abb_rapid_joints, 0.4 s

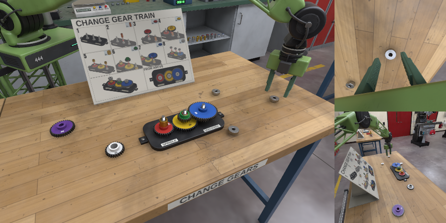R joints -10 66 54 0 60 -67, 1116 178 889, -1 -1 -100, 97 -23 0, 53. Torso joints 707. Base. Camera 1048 -540 1279, -37 70 -61, 89 45 -2
MoveAbsJ [-9.6,66.5,53.6,-0.3,60.3,-66.7], vmax, fine, tool0;
g_MoveTo 52.6;
Set_torso [707.4];
Set_base [0.0,0.0,0.0];

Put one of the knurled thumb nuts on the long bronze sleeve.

MoveAbsJ [-9.5,66.8,53.8,0.1,59.3,-67.0], vmax, fine, tool0;
g_MoveTo 44.6;
Set_base [-0.2,-0.2,0.0];
